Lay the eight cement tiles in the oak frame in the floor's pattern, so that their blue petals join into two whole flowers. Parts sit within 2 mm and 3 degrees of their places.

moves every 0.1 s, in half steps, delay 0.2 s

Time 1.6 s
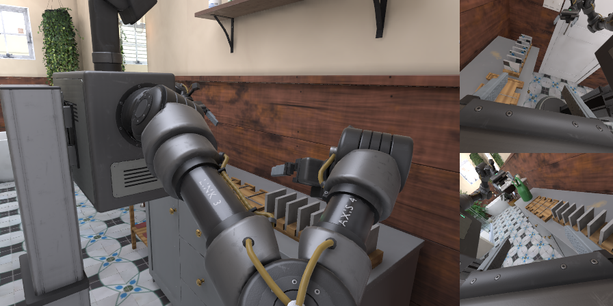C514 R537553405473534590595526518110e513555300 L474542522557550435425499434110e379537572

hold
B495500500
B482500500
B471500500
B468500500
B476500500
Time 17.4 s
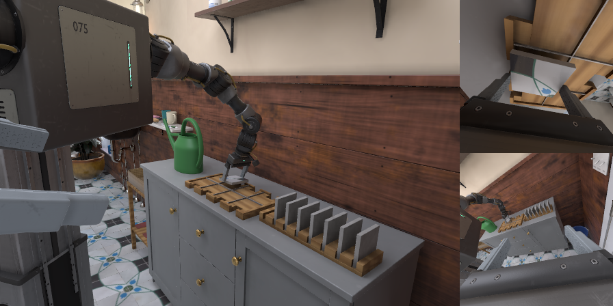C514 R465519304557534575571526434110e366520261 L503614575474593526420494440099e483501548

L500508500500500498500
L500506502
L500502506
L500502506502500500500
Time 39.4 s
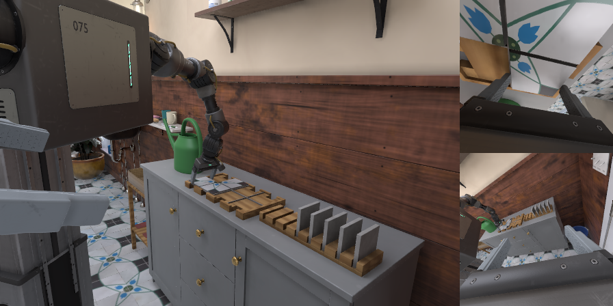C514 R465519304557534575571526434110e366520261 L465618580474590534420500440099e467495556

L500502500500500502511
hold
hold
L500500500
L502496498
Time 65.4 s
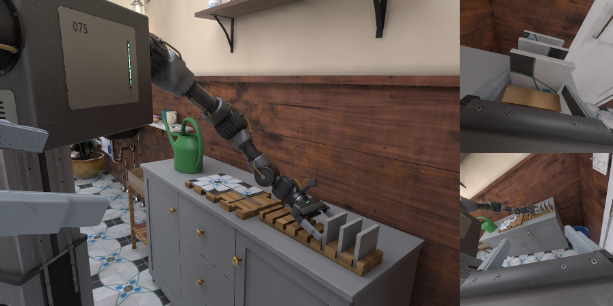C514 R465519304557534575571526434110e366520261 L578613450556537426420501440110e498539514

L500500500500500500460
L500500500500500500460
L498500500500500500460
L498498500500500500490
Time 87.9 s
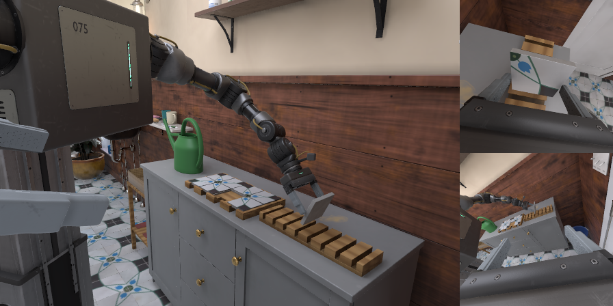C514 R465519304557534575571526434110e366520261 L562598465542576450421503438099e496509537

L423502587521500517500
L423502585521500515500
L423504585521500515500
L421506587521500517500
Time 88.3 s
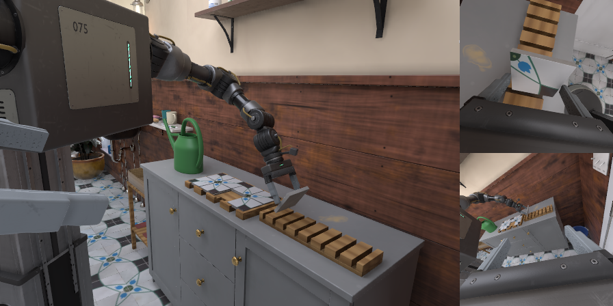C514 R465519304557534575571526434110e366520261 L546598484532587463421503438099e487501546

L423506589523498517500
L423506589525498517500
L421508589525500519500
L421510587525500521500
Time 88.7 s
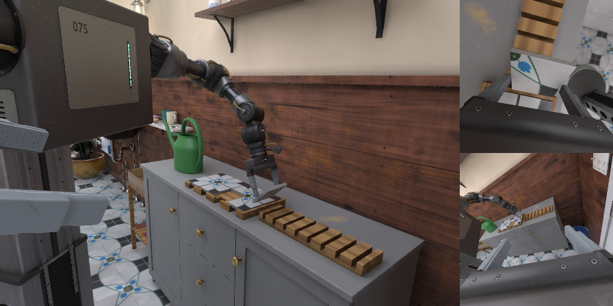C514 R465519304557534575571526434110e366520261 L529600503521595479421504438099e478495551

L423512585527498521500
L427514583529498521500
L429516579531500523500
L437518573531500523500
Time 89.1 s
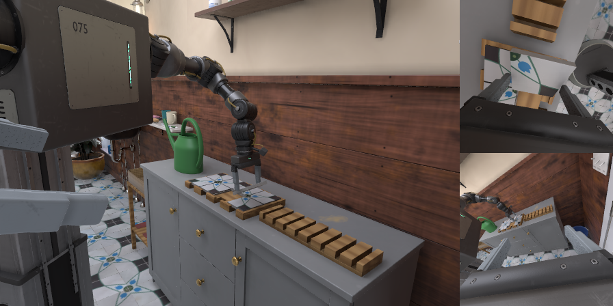C514 R465519304557534575571526434110e366520261 L513602521507600498421504439099e474493554

L448520560531498523500
L458522548529498521500e535524481
L467524535525498517500e539526476
L479524527521500513500
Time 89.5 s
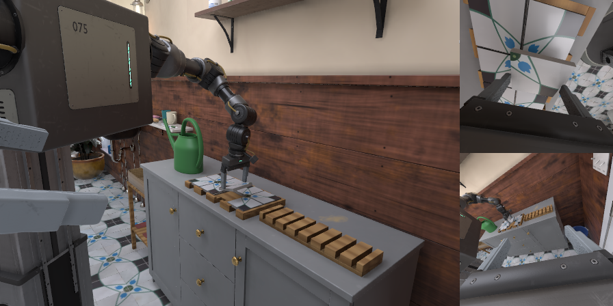C514 R465519304557534575571526434110e366520261 L501607535491597520421505439099e478496552

L487524517512500510500
L492522506506500506500
L496514502
L498506500
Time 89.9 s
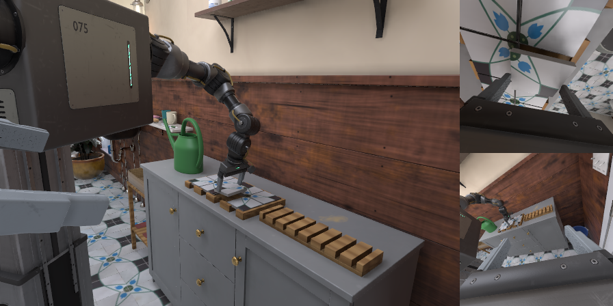C514 R465519304557534575571526434110e366520261 L498612539484594530420505440099e483501548

hold
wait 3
L502500498
L500504500
L500508500502500500500
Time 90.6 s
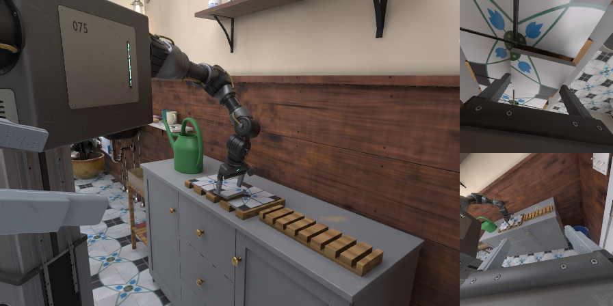C514 R465519304557534575571526434110e366520261 L498613539483594530420505440099e483501548

L500508500
L500510500
L498510500
L494506500
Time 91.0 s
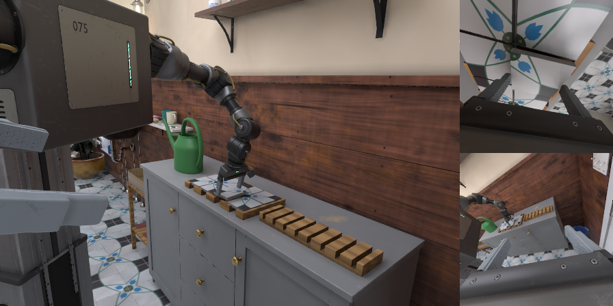C514 R465519304557534575571526434110e366520261 L498615539483594531420506440099e484503547

L492502500
L494502500502500502500
L498504498504500506500
L500506498504500506500
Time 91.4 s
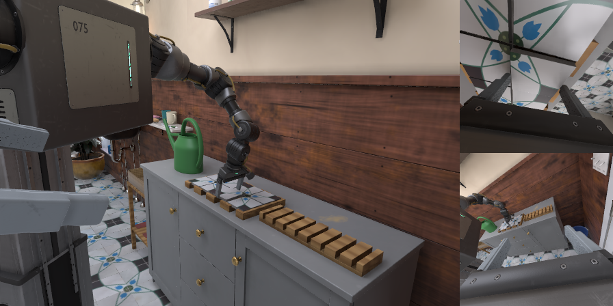C514 R465519304557534575571526434110e366520261 L497617539483594531420506440099e485504546

L502506498504500504500
L502504498502500502500
hold
hold
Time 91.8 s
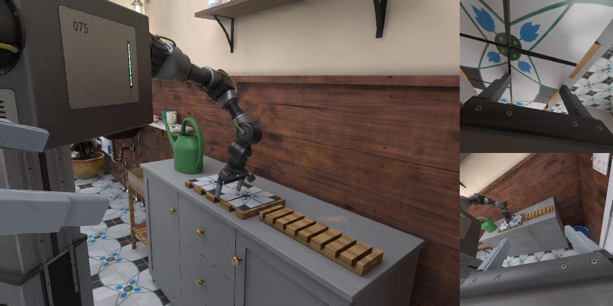C514 R465519304557534575571526434110e366520261 L497618539479592534420504440099e487506544

hold
L500498500500500500500
hold
hold
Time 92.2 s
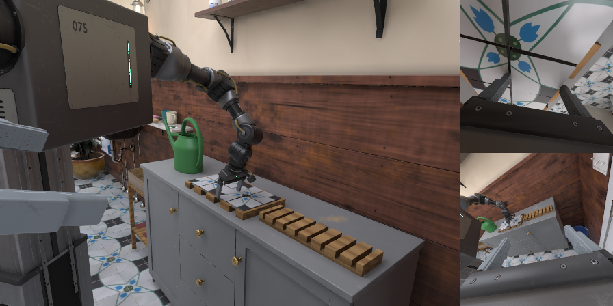C514 R465519304557534575571526434110e366520261 L497618539479592534420504440099e487506544

hold
hold
L500500500500500500511
hold
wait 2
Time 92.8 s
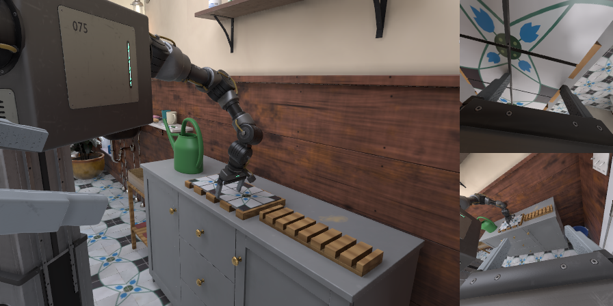C514 R465519304557534575571526434110e366520261 L497618539479592534420504440110e487506544

L502488498
L504468498500500498500
L510450496500500490500
L518440491499502478500
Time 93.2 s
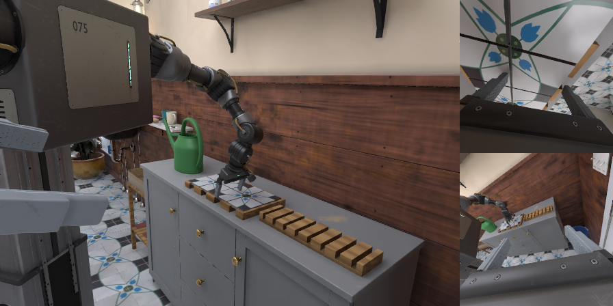C514 R465519304557534575571526434110e366520261 L498615538480592534420505440110e487504545

L528434487499504470500
L537428483497504466500
L545426476497504466500
L555424472497504466500
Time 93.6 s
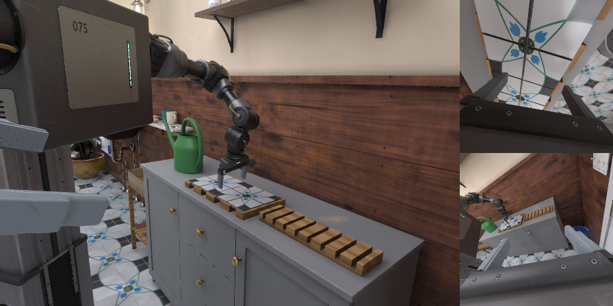C514 R464519304557534575571526434110e366520261 L503601536499595533421520442110e478495552

L557430470497504468500
L551440472499504472500
L541454476499504480500
L533466483499502486500
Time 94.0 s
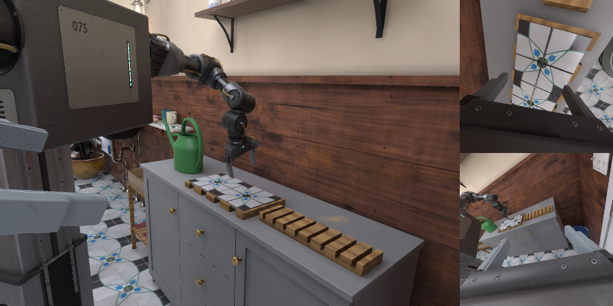C514 R465519304557534575571526434110e366520261 L514585529523593530426537443110e473490554

L520480489500502492500
L510492496500500496500
hold
hold
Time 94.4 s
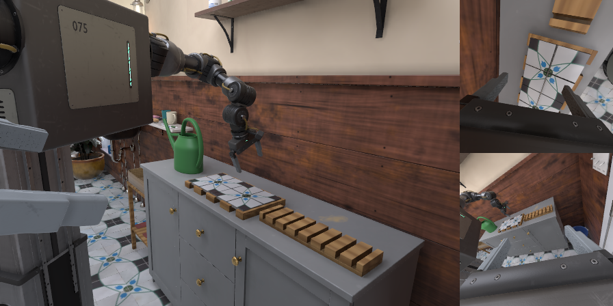C514 R465519304557534575571526434110e366520261 L519580527529591530428542444110e473489554

hold
hold
hold
hold
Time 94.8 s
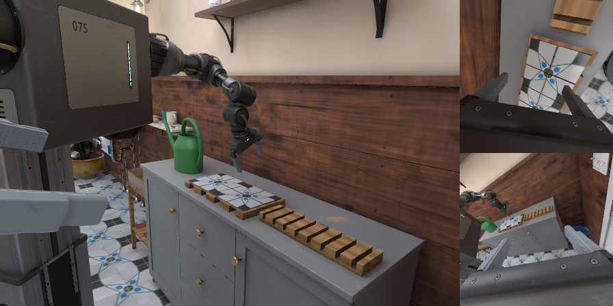C514 R465519304557534575571526434110e366520261 L519580527529591530429542444110e474489554

hold
hold
hold
hold
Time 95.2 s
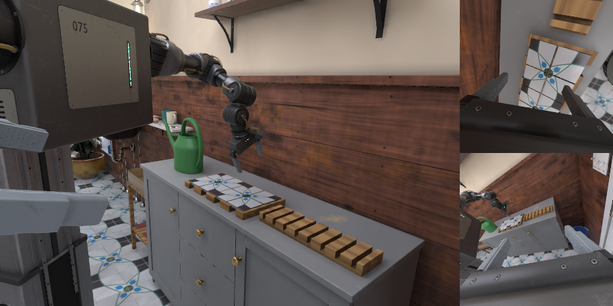C514 R465519304557534575571526434110e366520261 L519580527529591530428542444110e474489554

done
